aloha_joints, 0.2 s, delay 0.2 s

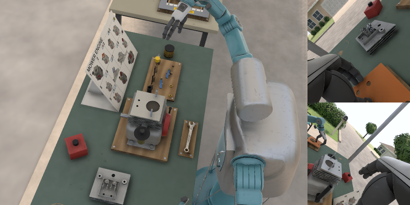R joints 81 79 -24 94 128 -89 -33, 446 -369 1127, 16 30 -94, 45 83 34, 96, tips 15 -12 123, 21 106 124, 4 106 125. L joints -2 47 25 137 50 -86 17, 415 374 822, 0 0 -100, -100 5 0, 39, tips 15 -20 124, 21 -74 125, 4 -76 125. Torso joints 186. Base. Camera 459 779 2169, 1 -59 -81, -99 -14 9
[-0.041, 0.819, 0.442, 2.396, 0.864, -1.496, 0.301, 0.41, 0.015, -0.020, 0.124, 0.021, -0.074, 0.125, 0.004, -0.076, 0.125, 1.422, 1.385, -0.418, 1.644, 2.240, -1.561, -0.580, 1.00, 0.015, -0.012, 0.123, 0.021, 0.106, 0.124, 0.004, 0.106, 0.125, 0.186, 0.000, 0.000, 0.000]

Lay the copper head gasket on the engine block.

[0.363, 0.891, 0.087, 2.402, 0.830, -1.659, 0.531, 0.26, 0.016, -0.032, 0.122, 0.021, -0.067, 0.124, 0.004, -0.072, 0.124, 1.422, 1.386, -0.417, 1.645, 2.241, -1.561, -0.579, 1.00, 0.015, -0.012, 0.123, 0.021, 0.106, 0.124, 0.004, 0.106, 0.125, 0.186, 0.000, 0.000, 0.000]
